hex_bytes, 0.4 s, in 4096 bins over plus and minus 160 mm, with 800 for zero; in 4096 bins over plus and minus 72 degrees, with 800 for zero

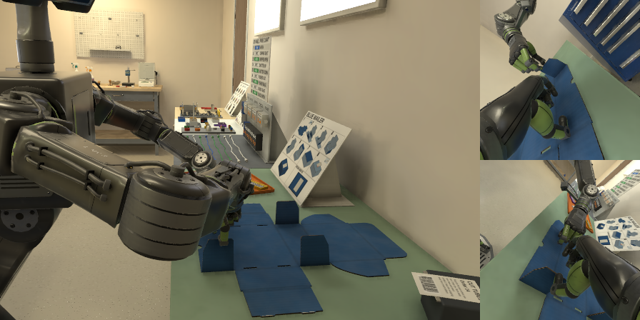R -30 407 809, 6 99 13, -19 -12 98, 23, tips 15 22 104, 16 77 107, 6 43 74, -10 40 66, -21 39 60. L -49 463 939, 25 92 -30, -10 34 94, 28, tips 16 -17 106, 16 -77 108, 6 -43 74, -10 -40 66, -21 -39 60. Base. Camera 473, 1 26 97, 100 -4 0

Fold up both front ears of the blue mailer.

8328B595E69E77E7D6B1F8097C780F8008008008008008008008008008008008007F77FD808800800800B28800800800800800800800800800800800800800800800800800800
